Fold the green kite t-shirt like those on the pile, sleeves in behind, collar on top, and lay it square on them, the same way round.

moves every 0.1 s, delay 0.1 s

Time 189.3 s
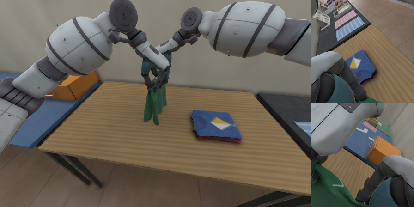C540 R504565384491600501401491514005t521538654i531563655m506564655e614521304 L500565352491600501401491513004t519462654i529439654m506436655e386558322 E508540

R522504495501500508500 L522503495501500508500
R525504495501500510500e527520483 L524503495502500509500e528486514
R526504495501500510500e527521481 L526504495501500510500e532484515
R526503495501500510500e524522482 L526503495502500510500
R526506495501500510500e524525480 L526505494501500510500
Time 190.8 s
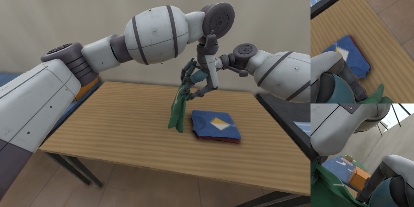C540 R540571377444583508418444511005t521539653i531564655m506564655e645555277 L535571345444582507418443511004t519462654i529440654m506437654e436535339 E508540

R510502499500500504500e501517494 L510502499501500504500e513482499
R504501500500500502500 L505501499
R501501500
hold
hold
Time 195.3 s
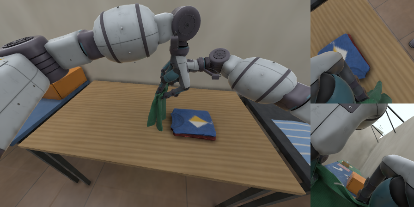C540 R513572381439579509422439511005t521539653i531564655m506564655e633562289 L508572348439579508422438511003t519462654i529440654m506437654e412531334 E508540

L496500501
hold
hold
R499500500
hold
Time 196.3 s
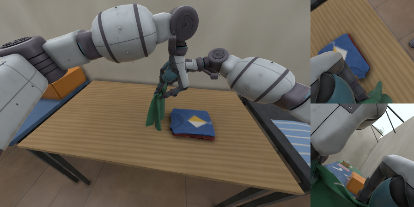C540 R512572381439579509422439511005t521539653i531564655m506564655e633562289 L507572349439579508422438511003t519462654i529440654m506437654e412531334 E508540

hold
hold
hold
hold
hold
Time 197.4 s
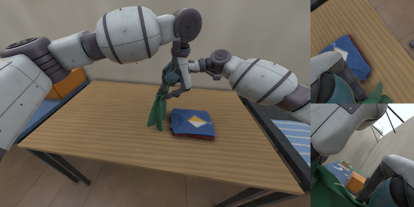C540 R515573381439579509422439511005t521539653i531564655m506564655e634564287 L511573348439579508422438511003t519462654i529440654m506437654e415532335 E508540

R519505499e508501491 L519506498
R519505498e508500491 L519505498
R519505498e508501491 L519505497
R518505498 L519505497
R519505498 L519505497500500501500
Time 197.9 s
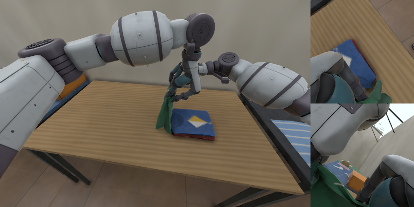C540 R525576380439579509422439511005t521539653i531564655m506564655e638565283 L521576348439579508422438511003t519462654i529440654m506437654e424533337 E508540

R519504498500500501500 L519504498
R519504497 L519504497e518497502
R519505497500500501500 L519504497501500501500
R519506498 L518505497
R518508498500500501500e506501492 L518508498
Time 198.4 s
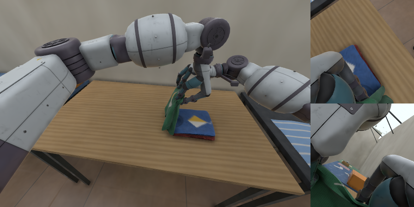C540 R535578378438578509423438511005t521539653i531564655m506564655e642567277 L531578346438578508423437511003t519462654i529440654m506437654e434533338 E508540

R517509499 L517509498500500501500
R517510499 L516510498
R516512498500500501500 L516511498
R515513497e502512493 L515512498
R514513498e500516493 L515513497
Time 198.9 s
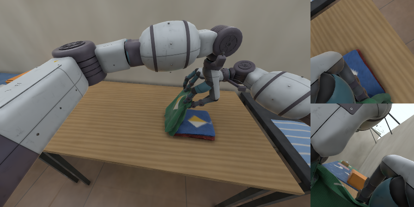C540 R544583377437577509423437511005t521539653i531564655m506564655e645569273 L539583345437577508424436511003t519462654i529440654m506437654e443535339 E508540

R514513499e500514493 L514513498
R513511499e501508494 L512511499
R511510499e501504496 L510510498500500501500
R508508499e501503497 L508508498
R506505499e501502498 L506506499
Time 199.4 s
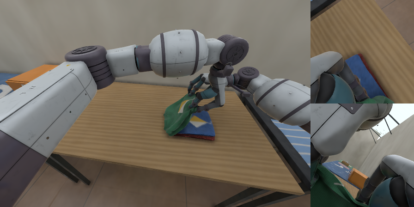C540 R551590376437577509424436511005t521539653i531564655m506564655e645575269 L547590344436576508424435511003t519462654i529440654m506437654e451538339 E508540

Re501501499
hold
hold
R500500500
R500501500500500501500
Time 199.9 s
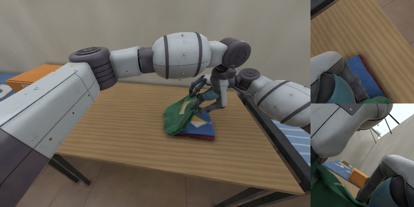C540 R552590376437577509424436511005t521539653i531564655m506564655e646575269 L548590344436576508424435511003t519462654i529440654m506437654e452538339 E508540

hold
hold
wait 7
R502501500 L502502500
R505503500 L504504499
R508506499 L507506499
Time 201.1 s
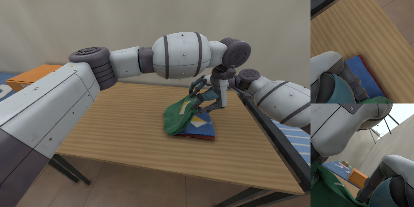C540 R553591376437577509424436511005t521539653i531564655m506564655e646575268 L548591344436576508424436511003t519462654i529440654m506437654e452539339 E508540

R509509499500500501500 L509508499501500501500
R511511499 L512510499
R513511499501499501500 L513512498500500501500
R514512499501499501500 L514513498500500501500
R513513499500500501500e498513494 L513513498e514502498
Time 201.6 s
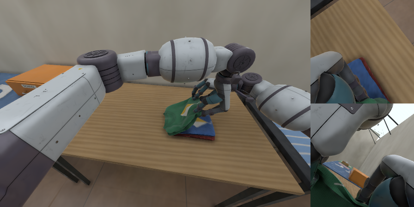C540 R558596376436576509425435510005t521539653i531564655m506564655e646578266 L554596343435575508425434510003t519462654i529440654m506437654e459542338 E508540

R513513499 L514513498501500501500
R513513498500500501500 L513512499
R513513498 L513513499500500501500
R513514499500500501500 L512513499
R513513499500500501500 L513513498
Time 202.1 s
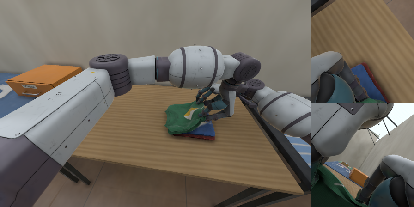C540 R565602375435575510426434510004t521539653i531564655m506564655e646583263 L560602343434574508426433510003t519462654i529440654m506437654e466544338 E508540

R513514499 L513513498
R513513499500500501500 L512514498501500501500
R512513499 L512514498
R512514499 L513514499
R512514499e496512497 L512513499
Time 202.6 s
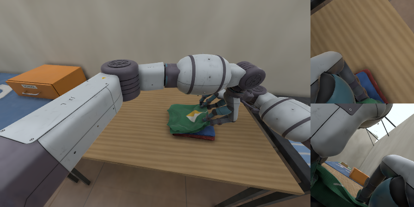C540 R572610374433574510427432510004t521539653i531564655m506564655e646586261 L567610342433573508427432510003t519462654i529440654m506437654e474548335 E508540

R510512499 L510512498
R508511499 L508511499500501501500
R507507500 L506508499
R505506500500500501500 L505506499
Le501496500
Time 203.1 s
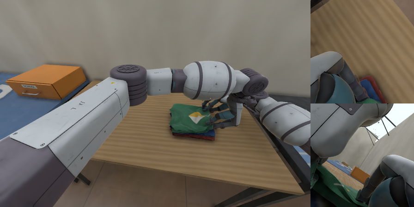C540 R576615374433574510427432510004t521539653i531564655m506564655e644590260 L572615341432573509428431510003t519462654i529440654m506437654e479551334 E508540

hold
hold
hold
hold
hold
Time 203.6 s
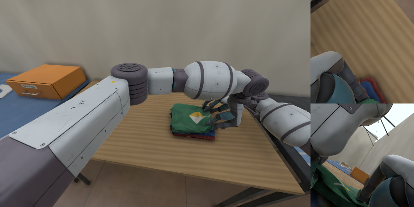C540 R577615374433573510428432510004t521539653i531564655m506564655e644590260 L572616341432573509428432510003t519462654i529440654m506437654e479549334 E508540

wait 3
R501501499 L501501499
R502501498 L503502498
R503501497 L504503497
R503501497 L503503497
R503501498 L503502498
R502501498 L502502498
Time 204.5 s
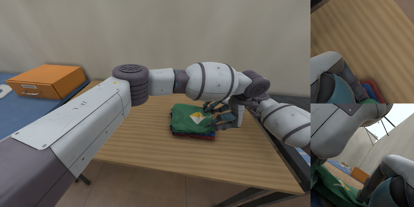C540 R578616372433573510428432510004t521539653i531564655m506564655e645590259 L573617340432573509428432510003t519462654i529440654m506438654e481550333 E508540

L502501499
hold
hold
hold
R500499500t503530490i498480492m500490495 Lt506468490i500516493m500508496
R501499500t502515495i499496497m500503497 L501499500t504483495i501500499m500495499
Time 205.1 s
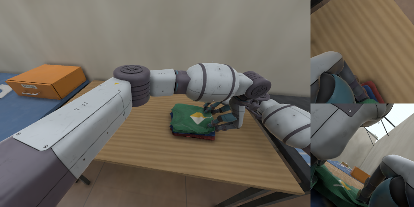C540 R578616372433573510428432510004t521539653i531564655m506564655e645590258 L574617340432573509428432510003t519462654i529440654m506438654e481550333 E508540

R502498500t501496500i501515500m500516500 Lt503502499i502481502m500479502
Rt501488500i503522499m500520499 L501499499t503511499i502477501m500476500
R501498500t500485501i501521499m500520500 L501499500t502515500i501479499m500481499
R501499500t500490500m500511500 L501499500t501510500i501486498m500492499
R501499500i500503500m500504500 L501499500t500503500i501495499m500496500
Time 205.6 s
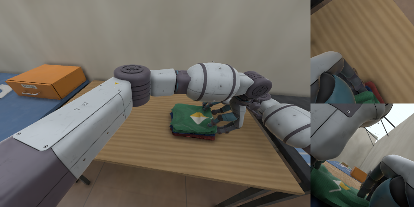C540 R579615372432573510428432510033t521531653i529585655m506585654e645590258 L575617340432573509428432510034t521470653i529416655m506414654e482550333 E508540

R501499500t500497500i500499500m500499500 L501500500i500499500
Rm500499500 L501500500
R501499500t500501500 L501500500t500499500m500500501
R504499500 L504500499m500501500
R508499499 L507499499m500501500
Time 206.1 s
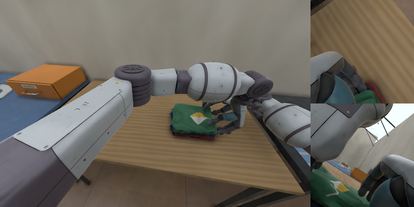C540 R579615372432573510428432510042t521526653i530588655m506588654e645590258 L575616340432573509428432510042t521473653i530412654m506411654e482550333 E508540

R511499499t500501500 L510499499
R512499498 L512499499
R512499498e503494499 L513499498
R513499498 L514499498
R515499498 L515499498
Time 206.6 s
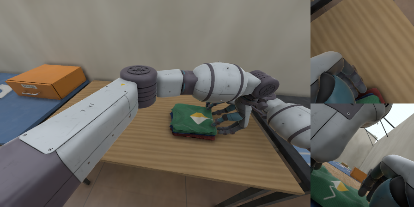C540 R584614371432573510428432510041t521527653i530588655m506588654e646589257 L580616339432573509428431510041t521472653i530411654m506412654e487550331 E508540

R516500498 L516499497
R518499498 L518498498
R519499498 L519498497
R520499497 L519499497
R519499498 L519499497
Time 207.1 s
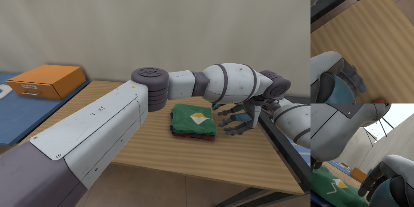C540 R594614370432573510428432510041t521527653i530588655m506588654e648587256 L590615338432573509428431510041t521472653i530411654m506412654e499550326 E508540

R512499499 L513499499
hold
hold
R499500500
R500499500500500499500t500498500i500502500m500502500 L500499500500500499500t500503500i500497500m500497500
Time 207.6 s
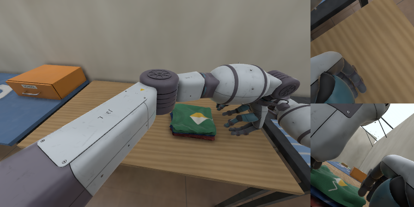C540 R598614370432573510428432510041t521527653i530588655m506588654e648587256 L594615337432573509428431510041t521472653i530411654m506412654e502550324 E508540

R502495500500500498500t500495500i500506500m500506500e503493500 L500494499500500498500t500506500i500494500m500494500
R502489501500500497500t500491500i500509500m500509500e505489500 L499486499500499497500t500509500i500491500m500491500
R502480502499501495500t500490500i500510500m500510500 L497476500500499494500t500511500i500490500m500490500e485488509
R503474502499501493500t500489500i500510500m500510500 L496470500499499492500t500511500i500490500m500489500e479486511
R504467502499502491500t500489500i500510500m500511500 L493462499498498490500t500511500i500489500m500489500e472485513
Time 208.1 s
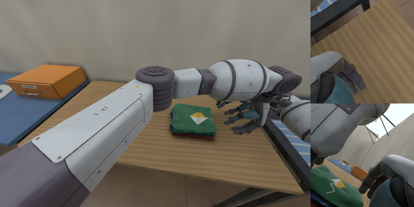C540 R599608370437577509424436511061t521517653i530599655m506599654e650581256 L594608337437577508423436510063t521483653i530400654m506400654e496546328 E508540

R504465502498502490500t500489500i500511500m500511500 L490457498498497488500t500511500i500489500m500489500e466478515
R504463501498503489500t500489500i500511500m500511500 L486456498499496487500t500511500i500489500m500490500e458472516
R502464500498505489500t500489500i500511500m500510500 L481460497499495487500t500511500i500490500m500490500e455486515
R500469497497508490500t500489500i500510500m500510500 L473467497499493488500t500511500i500490500m500490500
R500473496497510492500t500489500m500511500 L465473498499491489500t500509500i500492500m500489500
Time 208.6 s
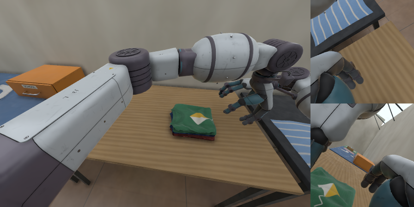C540 R602593371451587510415450517093t521501653i530615655m506615655e654571256 L589590336453588505412453506095t521499653i530384655m506385654e480538334 E508540

R500479495498510493500t500490499i500510499m500511500 L460478499500491490500t500510499i500493500m500489500
R500481494498509494500t501493499i500508499m500508500 L457481498500491492500t500508499m500492500
R499484493498508495500i500505499 L456484498499492493500i500495499e444500505
R499486493498508495500 L455486498499493494500
R499488492498507495500t500499500 L455488499500493494500
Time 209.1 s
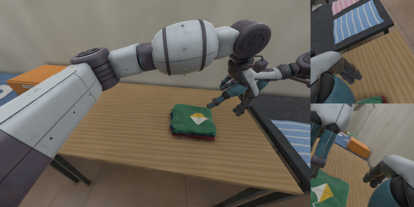C540 R602582368465593512414463534119t522487652i530629654m506629655e660562248 L569578335469595499405469492119t521514652i530372654m505370655e450539339 E508540

R498487492499507496500 L454489498500493494500
R498490491498508495500 L454492498500493494500
R498491491498508495500 L454493497500493494500e444505491
R498492490498509495500e506487486 L454495497500492494500e444505488
R497495489498510496500 L455497497500491494500e445507485
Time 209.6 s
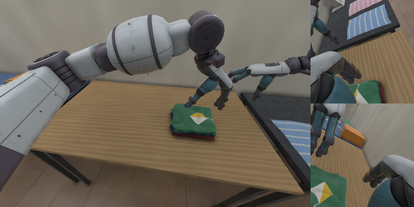C540 R602575364476596513416473548119t522486652i530630654m506630655e663556242 L546572333482598498404482480119t521514652i530370654m505370655e420541337 E508540

R496494487498512496500 L457498497500490495500e450505483
R493497485497514497500 L458501497500489497500e454504482
R492495483497515498500 L460500497501488498500e457500481
R490497480497515498500 L460501496501487498500e457501479
R488498478497515498500 L459500496501487497500e457502476
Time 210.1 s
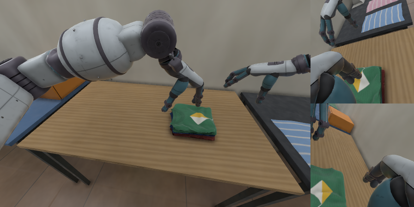C540 R600573357485598513428481567119t522486652i530630654m506630655e666550232 L524572332491600497408491461119t521514652i530370654m505370655e393544327 E508540

R486497476497515497500 L458500497502488497500e456501473
R484497474497515497500 L458501496502488498500e458500472
R484497473497515497500 L459500496501488498500e459499470
R486499475497513498500 L464500496501489498500
R487499479498511499500 L470499497501491498500
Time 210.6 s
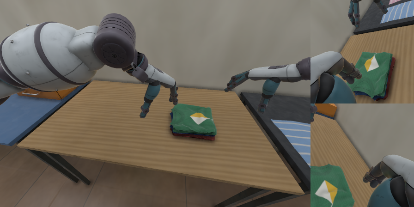C540 R593572344494599510449488585119t522486652i530630654m506630655e669546222 L502572330498600498419497441119t521514652i530370654m505370655e370544313 E508540

R490500484498509499500 L477500498501493499500
R493500489498506499500 L484501499500495500500
R497500495499503499500 L492501499500498500500
R499501498
hold
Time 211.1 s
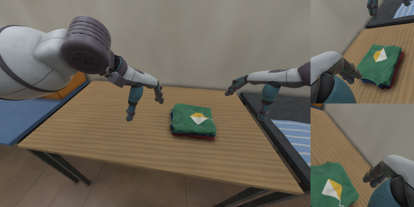C540 R588572336497600508462491592119t522486652i530630654m506630655e669545220 L491572328500600500426500432119t521514652i530370654m505370655e359545303 E508540

hold
hold
hold
hold
hold
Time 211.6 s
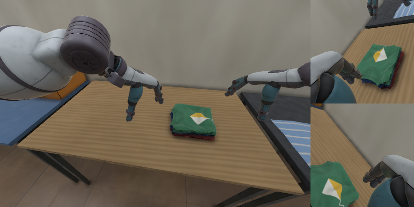C540 R588572336497600508462491592119t522486652i530630654m506630655e669545220 L491572328500600500426500432119t521514652i530370654m505370655e359545303 E508540

hold
hold
hold
hold
hold
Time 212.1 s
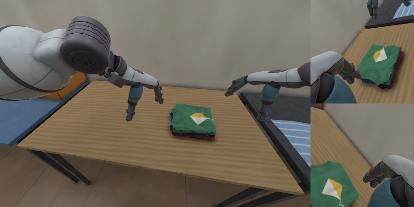C540 R588572336497600508462491592119t522486652i530630654m506630655e669545220 L491572328500600500426500432119t521514652i530370654m505370655e359545303 E508540

done
